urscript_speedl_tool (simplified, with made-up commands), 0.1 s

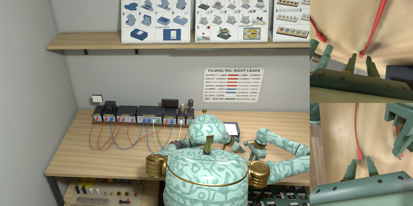R 543 1237 1128, -17 98 -6, -22 2 97, 30. L 505 1238 1235, 71 69 13, -30 13 94, 30. Base. Camera 1262, -3 57 82, 100 4 0

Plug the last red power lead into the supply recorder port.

right: speedl(in_tool([0.006, -0.002, 0.017, 0.00, 0.00, 0.00]), a=5)
right: rq_move(186)
left: speedl(in_tool([-0.002, 0.000, 0.022, 0.00, 0.00, 0.00]), a=5)
left: rq_move(186)
set_base([0.000, 0.000, 0.00])
